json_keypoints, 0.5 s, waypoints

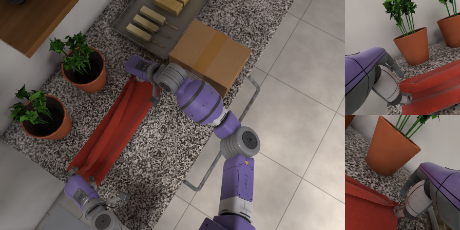R 625 -506 25, 32 -3 -95, 95 1 32, 17, tips 15 24 124, 16 70 125, 6 43 74, -10 40 65. L 552 -140 44, 40 -27 -87, -91 -3 -41, 24, tips 15 -19 125, 15 -75 126, 6 -43 74, -10 -40 66. Camera 264 -212 1023, 15 -24 -96, -84 -54 0
{"right": {"points": [585.9, -502.1, 138.7, 607.1, -506.2, 19.2, 642.3, -505.9, 31.2], "thumb": [15.3, 24.1, 123.9], "index": [15.5, 69.5, 125.2], "middle": [6.1, 43.2, 74.3], "ring": [-9.9, 40.2, 65.3]}, "left": {"points": [503.6, -107.5, 149.0, 531.7, -141.1, 35.1, 572.2, -139.8, 53.3], "thumb": [14.9, -19.5, 124.6], "index": [15.2, -74.5, 125.7], "middle": [6.3, -43.3, 74.1], "ring": [-10.2, -39.9, 65.6]}}

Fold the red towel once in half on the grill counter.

{"right": {"points": [600.7, -501.8, 138.4, 612.3, -506.0, 18.3, 639.3, -505.7, 24.1], "thumb": [14.9, 29.7, 123.6], "index": [15.6, 62.9, 124.9], "middle": [6.1, 43.7, 73.9], "ring": [-9.9, 40.2, 65.5]}, "left": {"points": [503.7, -107.4, 149.1, 531.7, -141.0, 35.2, 572.2, -139.7, 53.4], "thumb": [15.0, -19.3, 124.5], "index": [15.2, -74.3, 125.7], "middle": [6.3, -43.2, 74.2], "ring": [-10.2, -40.2, 65.6]}}
